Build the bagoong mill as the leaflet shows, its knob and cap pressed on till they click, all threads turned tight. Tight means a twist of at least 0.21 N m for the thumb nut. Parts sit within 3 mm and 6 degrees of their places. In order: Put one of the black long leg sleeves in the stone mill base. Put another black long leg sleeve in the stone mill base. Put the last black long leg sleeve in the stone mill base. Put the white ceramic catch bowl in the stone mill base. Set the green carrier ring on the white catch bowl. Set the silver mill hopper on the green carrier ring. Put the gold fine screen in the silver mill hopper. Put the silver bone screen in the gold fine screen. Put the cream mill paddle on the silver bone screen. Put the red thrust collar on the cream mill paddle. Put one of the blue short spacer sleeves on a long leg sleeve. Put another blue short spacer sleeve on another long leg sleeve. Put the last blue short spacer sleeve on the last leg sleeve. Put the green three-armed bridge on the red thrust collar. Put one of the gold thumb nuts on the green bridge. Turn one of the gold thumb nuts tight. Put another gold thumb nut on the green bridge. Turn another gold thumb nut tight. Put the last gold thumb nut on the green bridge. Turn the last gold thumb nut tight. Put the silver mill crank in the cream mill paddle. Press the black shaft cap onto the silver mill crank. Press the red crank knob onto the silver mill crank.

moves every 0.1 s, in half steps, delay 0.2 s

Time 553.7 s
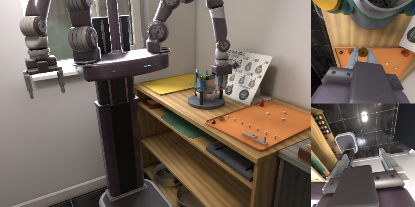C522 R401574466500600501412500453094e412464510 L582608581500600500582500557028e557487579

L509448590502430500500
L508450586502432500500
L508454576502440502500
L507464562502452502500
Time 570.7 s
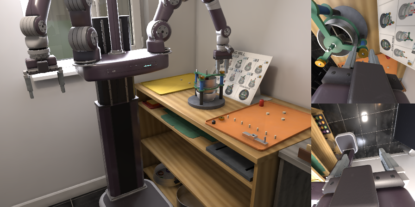C522 R401574466500600501412500453094e412464510 L590600612501600500592499539038e554484599

L498498500498392500500
L500498500500398500500
L500498500500438500500
L500500500500480500500
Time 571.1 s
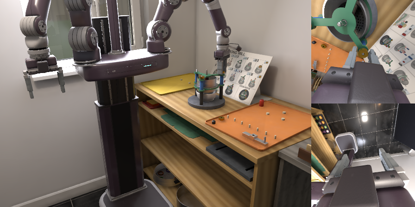C522 R401574466500600501412500453094e412464510 L590600611501600500543500590038e554484599

hold
L498498500500500500462
hold
hold
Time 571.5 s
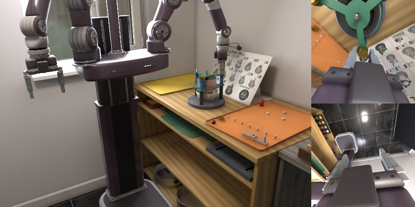C522 R401574466500600501412500453094e412464510 L590600611500600500526500597038e555485599

hold
L498498500500508500500
L498498500502548498500
L498498500502588498500
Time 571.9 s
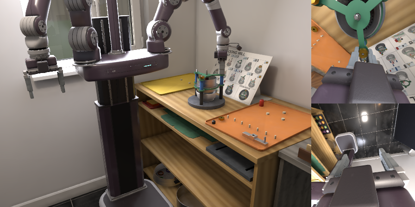C522 R401574466500600501412500453094e412464510 L590600611500600500527500596027e555485599

L498498500502604500500
L498498500502608500500
L498498500502608500500
L498498500502610500500
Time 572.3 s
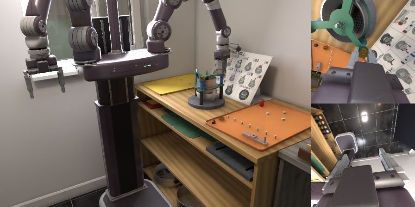C522 R401574466500600501412500453094e412464510 L590600611500600499586500551027e554485599

L498498500502610498500
L498498500502608498500
L498498500502608498500
L498498500502608498500
